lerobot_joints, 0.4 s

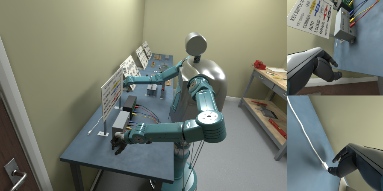R joints 46 23 -40 69 2 -65 23, 632 -308 44, 7 -42 -90, 100 3 6, 9, tips 15 30 124, 15 64 126, 6 43 74. L joints 32 92 -52 105 98 -20 -52, 449 464 132, 36 24 -90, -66 75 -7, 9, tips 15 -29 124, 16 -65 125, 6 -43 74. Torso joints 384. Base. Camera 287 1014 770, 7 -88 -48, -99 -12 8
{"right_j1.pos": 45.8, "right_j2.pos": 22.9, "right_j3.pos": -39.7, "right_j4.pos": 69.2, "right_j5.pos": 2.2, "right_j6.pos": -64.7, "right_j7.pos": 22.6, "right_grip.pos": 9, "right_thumb_x.pos": 15.4, "right_thumb_y.pos": 29.9, "right_thumb_z.pos": 124.1, "right_index_x.pos": 15.4, "right_index_y.pos": 64.4, "right_index_z.pos": 125.5, "right_middle_x.pos": 6.5, "right_middle_y.pos": 43.5, "right_middle_z.pos": 73.7, "left_j1.pos": 32.0, "left_j2.pos": 92.1, "left_j3.pos": -52.0, "left_j4.pos": 105.3, "left_j5.pos": 97.9, "left_j6.pos": -19.7, "left_j7.pos": -51.6, "left_grip.pos": 10, "left_thumb_x.pos": 15.3, "left_thumb_y.pos": -29.5, "left_thumb_z.pos": 124.2, "left_index_x.pos": 15.7, "left_index_y.pos": -64.5, "left_index_z.pos": 125.4, "left_middle_x.pos": 6.5, "left_middle_y.pos": -43.2, "left_middle_z.pos": 74.1, "t1.pos": 384.0, "forward.pos": 0.0, "left.pos": 0.0, "turn_left.pos": 0.0}

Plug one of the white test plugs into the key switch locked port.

{"right_j1.pos": 45.3, "right_j2.pos": 20.5, "right_j3.pos": -40.2, "right_j4.pos": 63.1, "right_j5.pos": -0.8, "right_j6.pos": -60.7, "right_j7.pos": 25.5, "right_grip.pos": 10, "right_thumb_x.pos": 15.7, "right_thumb_y.pos": 30.5, "right_thumb_z.pos": 124.1, "right_index_x.pos": 14.9, "right_index_y.pos": 63.7, "right_index_z.pos": 125.4, "right_middle_x.pos": 6.4, "right_middle_y.pos": 43.5, "right_middle_z.pos": 73.9, "left_j1.pos": 32.0, "left_j2.pos": 92.1, "left_j3.pos": -52.0, "left_j4.pos": 105.3, "left_j5.pos": 97.9, "left_j6.pos": -19.7, "left_j7.pos": -51.6, "left_grip.pos": 10, "left_thumb_x.pos": 15.6, "left_thumb_y.pos": -28.8, "left_thumb_z.pos": 124.2, "left_index_x.pos": 15.5, "left_index_y.pos": -64.4, "left_index_z.pos": 125.3, "left_middle_x.pos": 6.5, "left_middle_y.pos": -43.3, "left_middle_z.pos": 74.3, "t1.pos": 384.0, "forward.pos": 0.0, "left.pos": 0.0, "turn_left.pos": 0.0}
